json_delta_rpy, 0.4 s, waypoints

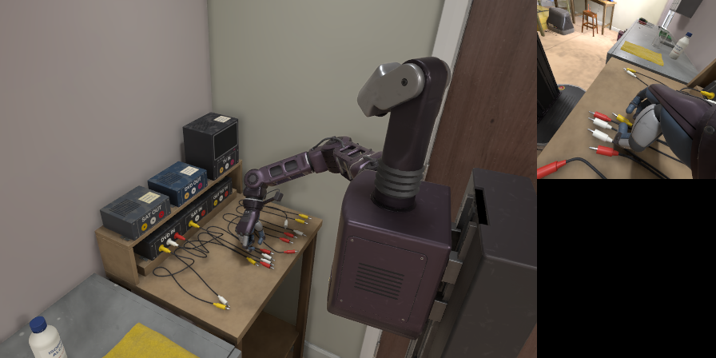R 393 -283 846, -36 5 -93, 28 96 -6, 10, tips 14 24 90, 15 56 92, 6 37 62, -8 34 56, -18 33 50. Base. Camera 56 538 1619, 30 -80 -51, -93 -37 3

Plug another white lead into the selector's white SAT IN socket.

{"arm": {"position": {"x": -9.2, "y": 0.1, "z": -10.8}, "rotation": {"roll": 2.7, "pitch": -2.0, "yaw": 9.1}, "thumb": {"thumb_x": 0.0, "thumb_y": -0.8, "thumb_z": 0.3}, "index": {"index_x": -0.3, "index_y": 0.6, "index_z": -0.2}, "middle": {"middle_x": 0.0, "middle_y": 0.1, "middle_z": -0.5}, "ring": {"ring_x": 0.0, "ring_y": -0.6, "ring_z": -0.5}, "little": {"little_x": 0.2, "little_y": 0.0, "little_z": 0.1}}}
